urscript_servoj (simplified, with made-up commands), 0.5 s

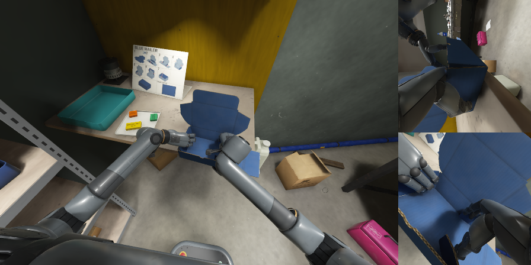R joints 17 23 -46 112 -5 -77 52, 535 -42 899, 10 2 -99, 99 8 10, 90, tips 17 -6 124, 29 100 124, 6 100 124, -17 101 121. L joints 8 35 -20 108 69 -48 -96, 584 137 880, 72 -17 -67, 17 98 -6, 18, tips 16 -29 124, 25 -63 125, 6 -63 125, -14 -64 121. Torso joints 704. Base. Head 8 48. Camera 128 11 1457, 66 9 -74, 14 -99 0
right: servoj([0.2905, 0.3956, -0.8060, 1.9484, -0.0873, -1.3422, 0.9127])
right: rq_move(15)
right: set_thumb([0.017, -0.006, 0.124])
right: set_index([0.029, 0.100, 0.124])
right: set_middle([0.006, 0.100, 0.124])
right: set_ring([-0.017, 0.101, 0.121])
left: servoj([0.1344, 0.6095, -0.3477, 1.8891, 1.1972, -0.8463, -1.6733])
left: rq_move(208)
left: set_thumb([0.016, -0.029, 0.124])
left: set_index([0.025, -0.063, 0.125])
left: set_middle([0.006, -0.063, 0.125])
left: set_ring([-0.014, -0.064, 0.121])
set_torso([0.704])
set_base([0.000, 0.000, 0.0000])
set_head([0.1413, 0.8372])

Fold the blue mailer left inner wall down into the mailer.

right: servoj([0.2503, 0.4403, -0.7807, 2.0005, -0.0803, -1.3419, 0.9102])
right: rq_move(10)
right: set_thumb([0.018, -0.008, 0.124])
right: set_index([0.029, 0.101, 0.124])
right: set_middle([0.006, 0.102, 0.124])
left: servoj([0.1581, 0.6151, -0.3464, 1.8630, 1.2413, -0.8629, -1.7116])
left: rq_move(223)
left: set_thumb([0.017, -0.032, 0.123])
left: set_index([0.025, -0.062, 0.124])
left: set_middle([0.006, -0.060, 0.125])
left: set_ring([-0.014, -0.061, 0.121])
set_base([0.000, 0.000, -0.0002])
